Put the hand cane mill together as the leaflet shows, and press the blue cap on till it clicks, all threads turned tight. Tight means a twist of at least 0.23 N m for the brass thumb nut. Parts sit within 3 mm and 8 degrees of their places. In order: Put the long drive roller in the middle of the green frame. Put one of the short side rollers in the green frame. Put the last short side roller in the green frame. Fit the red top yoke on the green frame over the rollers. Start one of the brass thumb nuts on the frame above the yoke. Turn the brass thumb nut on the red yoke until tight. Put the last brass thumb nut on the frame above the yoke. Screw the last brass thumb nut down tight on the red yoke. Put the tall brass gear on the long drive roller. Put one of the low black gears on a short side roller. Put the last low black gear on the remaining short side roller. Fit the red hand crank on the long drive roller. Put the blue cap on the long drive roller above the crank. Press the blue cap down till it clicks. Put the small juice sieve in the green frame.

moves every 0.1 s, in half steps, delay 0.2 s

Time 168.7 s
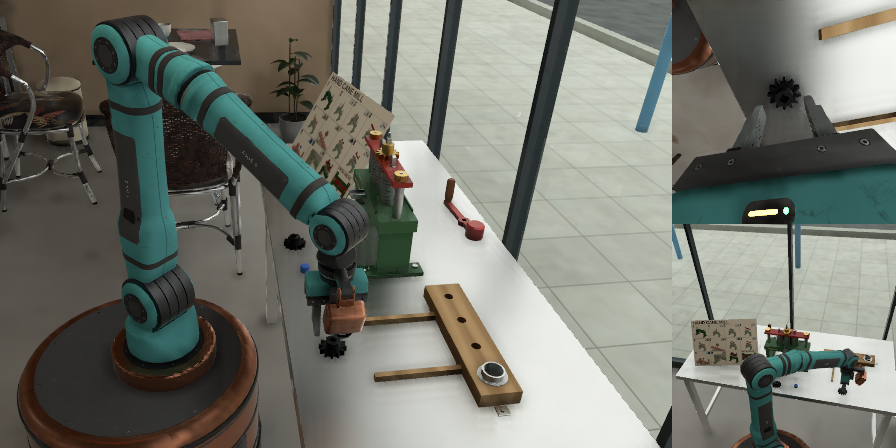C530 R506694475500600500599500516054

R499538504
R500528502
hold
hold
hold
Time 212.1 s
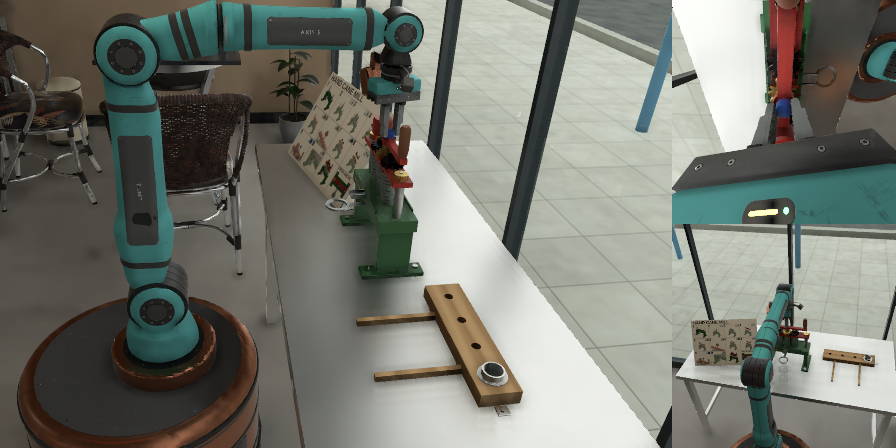C530 R536630574500600500409500459021

hold
R497492501
R497482501
R498474499
R496470498
R498476499
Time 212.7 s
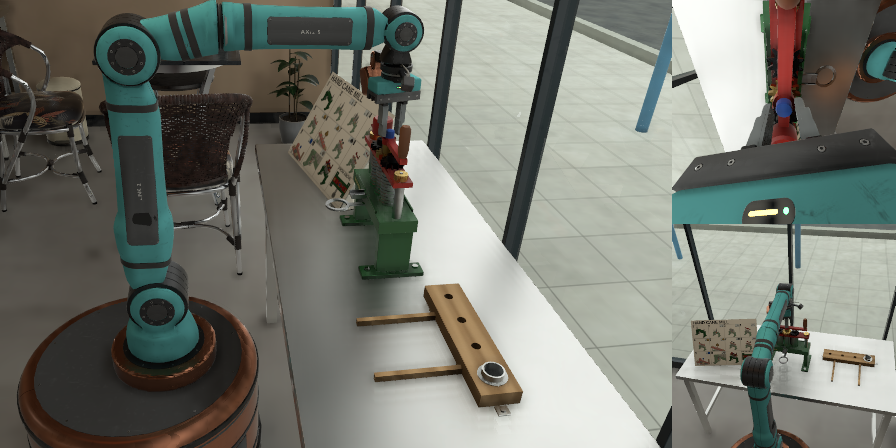C530 R536629574500600500409500459030

R498486499
hold
hold
R498498499500500500470
hold
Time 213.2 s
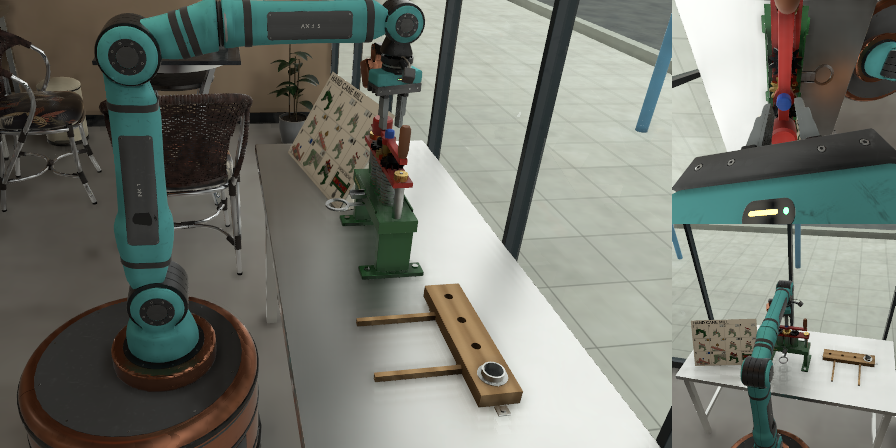C530 R536626574500600500409500459030

hold
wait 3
R497500501
R497504501
R498508499
R498510499
